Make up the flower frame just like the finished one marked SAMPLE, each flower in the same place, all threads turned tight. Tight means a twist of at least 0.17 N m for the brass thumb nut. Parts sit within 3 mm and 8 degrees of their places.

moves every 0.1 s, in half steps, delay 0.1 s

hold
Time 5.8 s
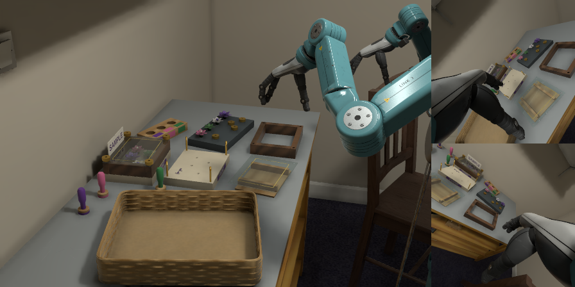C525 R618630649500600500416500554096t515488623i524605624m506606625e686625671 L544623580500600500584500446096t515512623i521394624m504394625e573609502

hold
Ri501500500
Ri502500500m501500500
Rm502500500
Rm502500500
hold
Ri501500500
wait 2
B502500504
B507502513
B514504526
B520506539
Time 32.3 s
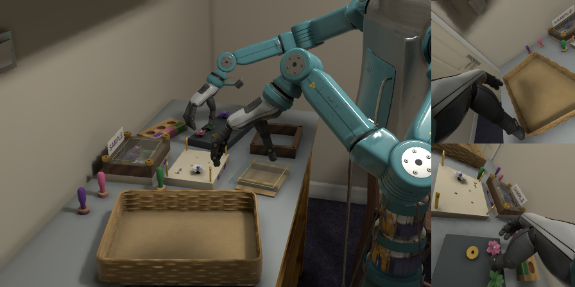C525 R486675665500600500411500454050t515515624i524579625m506580625e573603680 L512623499500600500600500507096t515512623i521394624m504394625e582609454

R500530500
R500528500
R500516500
R500506500
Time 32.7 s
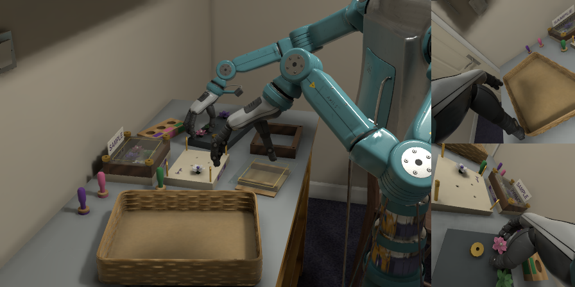C525 R486682666500600500411500454050t515515624i524579625m506580625e572606677 L512623499500600500600500507096t515512623i521394624m504394625e582609454

hold
Rt500507500i500494500m500495500
Rt500512500i500489500m500489500
Rt500513500i500488500m500489500
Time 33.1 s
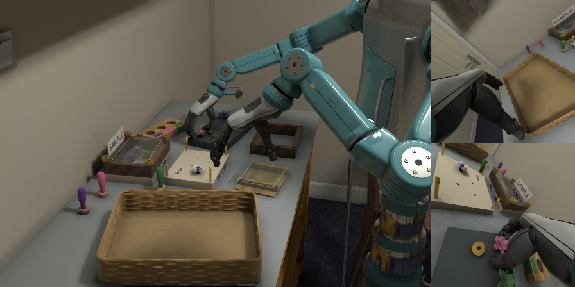C525 R486682666500600500411500454044t515518625i524576625m506577625e571607676 L512623499500600500600500507096t515512623i521394624m504394625e582609454

Rt500512500i500488500m500489500
Rt500505500i500495500m500495500
Rt500504499i500497500
Rt501507498i499496499m500497499
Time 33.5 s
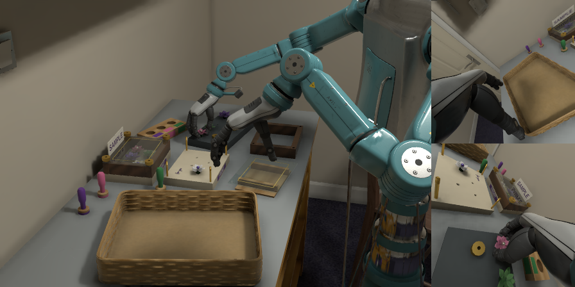C525 R486682666500600500411500454021t515529625i524564626m506566625e571607676 L512623499500600500600500507096t515512623i521394624m504394625e582609454

Rt501509497i499495498m500496498
hold
Rt500506498i500497499m500497499
hold
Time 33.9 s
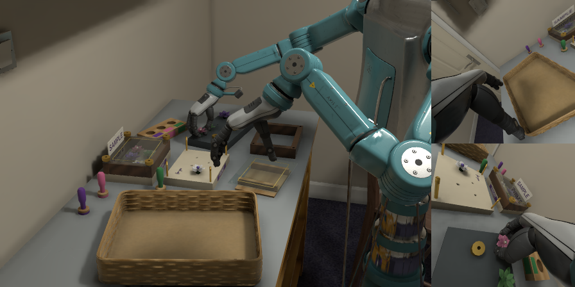C525 R486682666500600500411500454011t516535622i523560624m506563624e571607676 L512623499500600500600500507096t515512623i521394624m504394625e582609454

Rm500498500
hold
R500486500t501503500
R500462500e504474521
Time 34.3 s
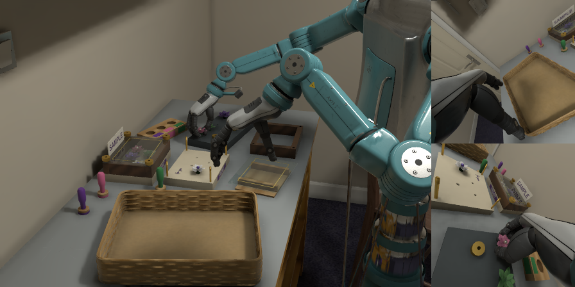C525 R486682666500600500411500454010t515536622i523560624m506562624e571607676 L512623499500600500600500507096t515512623i521394624m504394625e582609454

R500442500
R500432500i500497500
R500434481499496498500m500498500
R495438451500490500500t500504499
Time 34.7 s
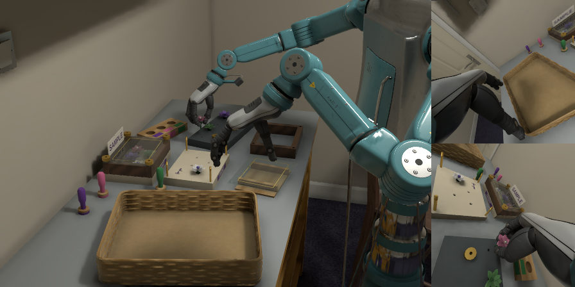C525 R486670665500600501411500454011t516535623i524560625m506562624e573600682 L512623499500600500600500507096t515512623i521394624m504394625e582609454

R495450421500484500500i499497499
R493458403500482500500
R491472392497480499500
R491484389497478499500
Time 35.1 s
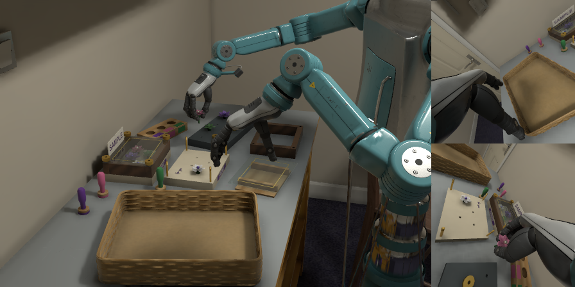C525 R484659648500600501417500444010t515535623i523560625m506561624e571597682 L512623499500600500600500507096t515512623i521394624m504394625e582609454

R493510396500478500500
R494544412500482500500
R496560441498488501500e477528460
R499560472
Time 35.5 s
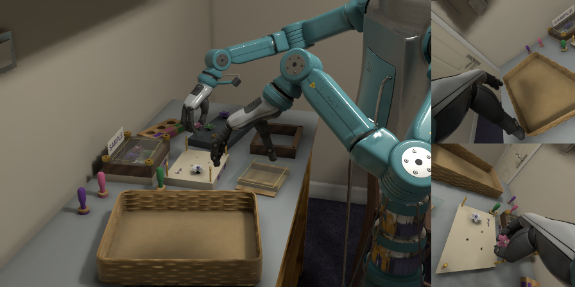C525 R483664627500600500426500433010t515535623i523560625m506561624e564602673 L512623499500600500600500507096t515512623i521394624m504394625e582609454

R500540493
R502520499
hold
hold
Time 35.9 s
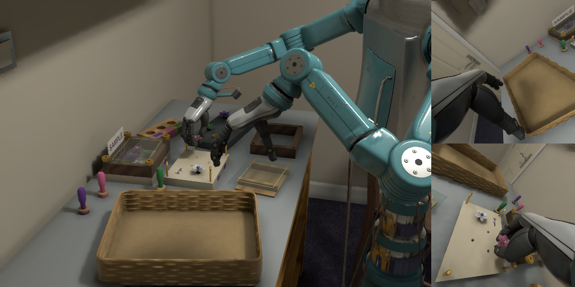C525 R483671626500600500427500432010t515535623i523560625m506561624e563605669 L512623499500600500600500507096t515512623i521394624m504394625e582609454

R500484500
R500470500
R498480501502496499500t502505499
R500500500502494499500
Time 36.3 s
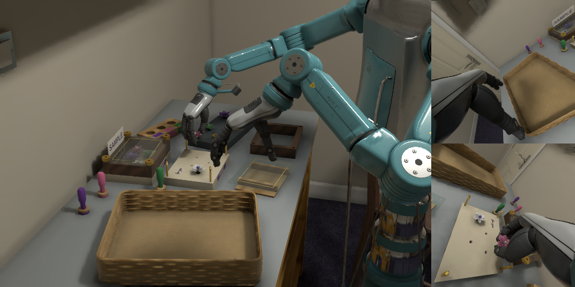C525 R482668626500600500427500431010t515535623i523560625m506561624e563604670 L512623499500600500600500507096t515512623i521394624m504394625e582609454

R499518498
R499524498
R500518500
hold
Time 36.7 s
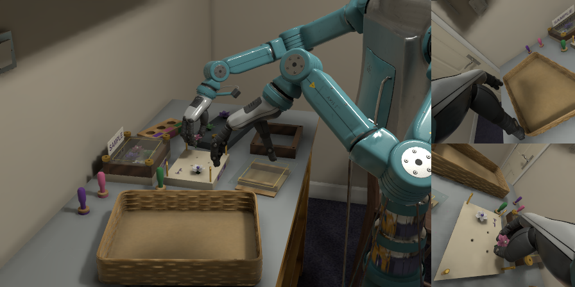C525 R482671625500600500429500430010t516536623i523560625m506561624e562605669 L512623499500600500600500507096t515512623i521394624m504394625e582609454

hold
hold
R500514504
R500528507500498500500
R500532504
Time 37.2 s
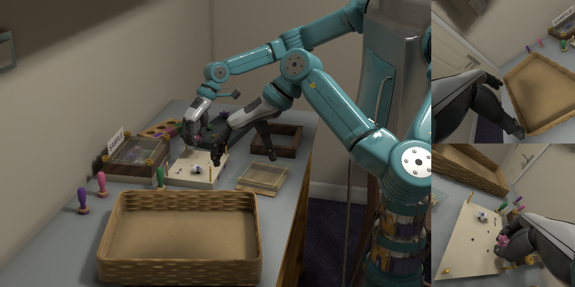C525 R482672626500600500428500430010t516536623i523560625m506561624e562606668 L512623499500600500600500507096t515512623i521394624m504394625e582609454

R499528503
R501522502
R500518500
R500514500
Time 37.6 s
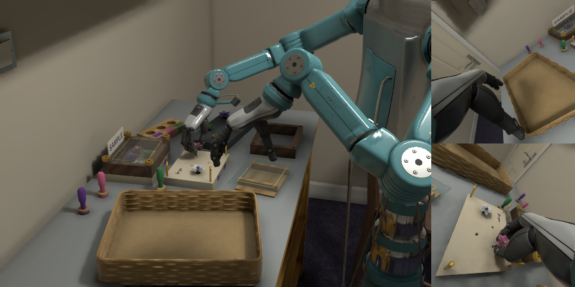C525 R482679627500600500429500429010t516536623i523560625m506561624e562609666 L512623499500600500600500507096t515512623i521394624m504394625e582609454

R500514500
R499512498
R501512497
R501508497
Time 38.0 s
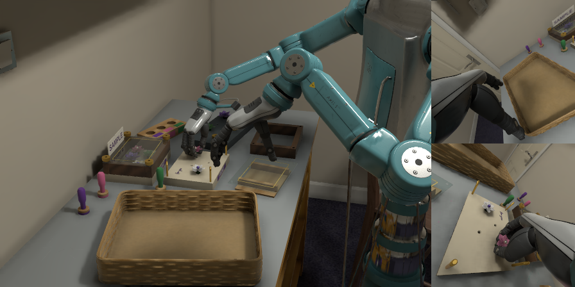C525 R482682626500600500429500429010t516536623i523560625m506561624e562610664 L512623499500600500600500507096t515512623i521394624m504394625e582609454

hold
hold
Rt500503499
Rt500501500i500499500m500499500
Rt500499500i500501500m500501500
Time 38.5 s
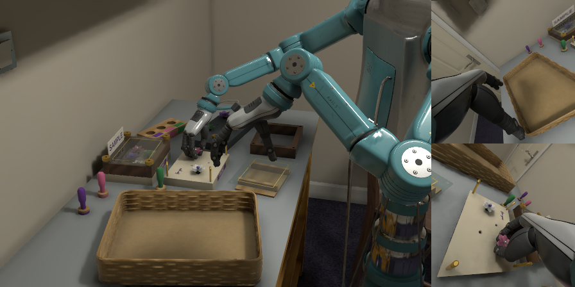C525 R483683626500600500429500430010t516536623i523560625m506561624e562610664 L512623499500600500600500507096t515512623i521394624m504394625e582609454

Rt500499500i500502500m500502500
Rt500498500i500502500m500503500
Rt500497500i500503500m500503500
Rt500492500i500506500m500506500
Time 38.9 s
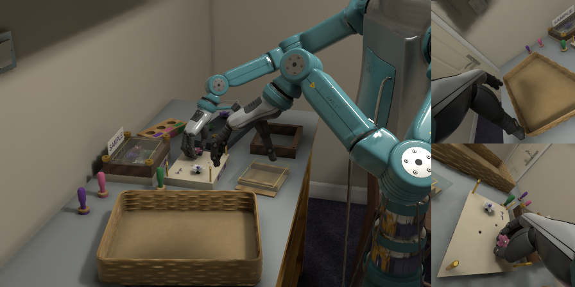C525 R482683626500600500429500430014t516534623i524562625m506563624e562610664 L512623499500600500600500507096t515512623i521394624m504394625e582609454

Rt500487501i500509501m500508501
Ri500508501m500507501
Ri500506501
Rt499496500i500505500
